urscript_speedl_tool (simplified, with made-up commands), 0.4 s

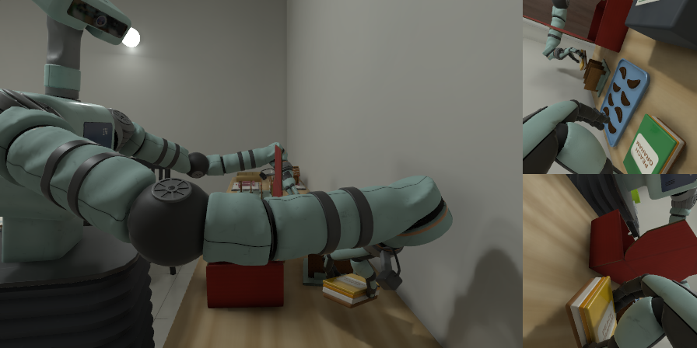R 149 268 506, 24 91 33, -73 -6 68, 52, tips 14 7 104, 18 71 105, 3 72 105. L 119 267 1070, 43 90 -3, -7 6 100, 81, tips 13 10 103, 18 -89 104, 3 -89 105. Base. Camera 347, 0 15 99, 100 1 0

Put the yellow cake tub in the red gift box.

right: speedl(in_tool([0.155, 0.037, -0.126, 0.22, -0.04, 0.46]), a=5)
right: rq_move(137)
right: set_thumb([0.000, 0.000, 0.000])
right: set_index([0.000, 0.000, 0.000])
right: set_middle([0.000, 0.000, 0.000])
left: speedl(in_tool([0.000, -0.002, -0.001, 0.00, 0.00, 0.00]), a=5)
left: rq_move(0)
left: set_thumb([0.000, 0.000, 0.000])
left: set_index([0.000, 0.000, 0.000])
left: set_middle([0.000, 0.000, 0.000])
set_base([0.000, 0.000, 0.000])
